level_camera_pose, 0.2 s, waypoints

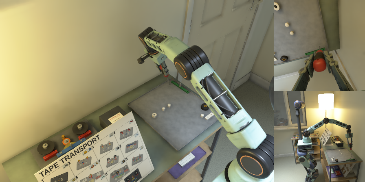R 139 881 1070, 32 91 27, -63 -1 78, 31. Base. Camera 1056, 0 70 72, 100 0 0
R535720518532591527437499578031 B500500500

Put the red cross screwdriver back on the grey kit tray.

R535720517532590528437499578022
